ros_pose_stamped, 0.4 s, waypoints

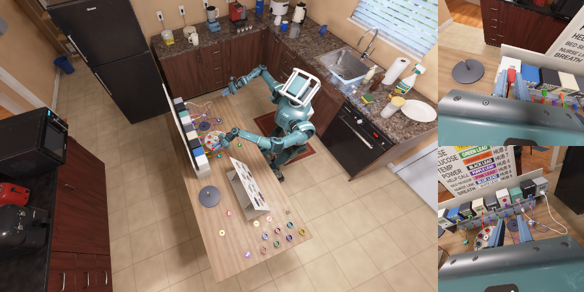R 514 -345 354, 91 0 -42, 0 -100 1, 27. L 699 156 305, 86 15 -50, 17 -98 0, 17. Base. Camera 728 908 1508, -5 -54 -84, -97 21 -8
right_pose: {position: {x: 0.5139, y: -0.3451, z: 0.3535}, orientation: {x: 0.843, y: 0.002, z: 0.537, w: 0.002}}
right_gripper: {position: 0.0269}
left_pose: {position: {x: 0.6986, y: 0.1557, z: 0.3052}, orientation: {x: -0.862, y: -0.075, z: -0.500, w: 0.044}}
left_gripper: {position: 0.0169}
base: {forward: 0.0000, left: 0.0000, turn_left: 0.000}

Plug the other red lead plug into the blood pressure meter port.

right_pose: {position: {x: 0.5145, y: -0.3450, z: 0.3535}, orientation: {x: 0.843, y: 0.003, z: 0.537, w: 0.002}}
left_pose: {position: {x: 0.7145, y: 0.1557, z: 0.1910}, orientation: {x: -0.914, y: -0.082, z: -0.395, w: 0.033}}
left_gripper: {position: 0.0003}
